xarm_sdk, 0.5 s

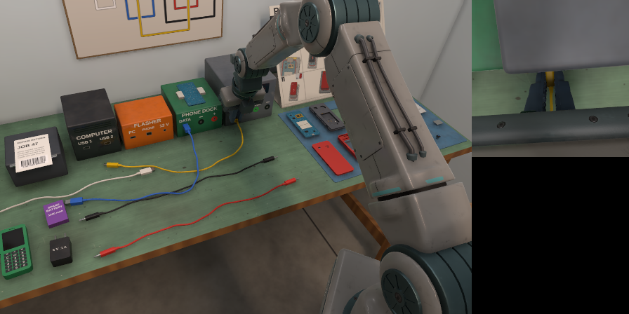R 526 -499 49, 23 -23 -94, -68 -73 1, 10. Base. Camera 216 328 718, 25 -69 -68, -92 -39 5
arm.set_servo_cartesian([525.8, -498.6, 48.7, 179.5, -19.1, -42.9])
arm.set_gripper_position(77)
base.move(0.0, 0.0, 0.0)

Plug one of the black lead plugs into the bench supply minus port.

arm.set_servo_cartesian([524.7, -497.1, 54.9, 179.5, -19.1, -43.9])
arm.set_gripper_position(177)
base.move(-0.4, 0.0, 0.0)
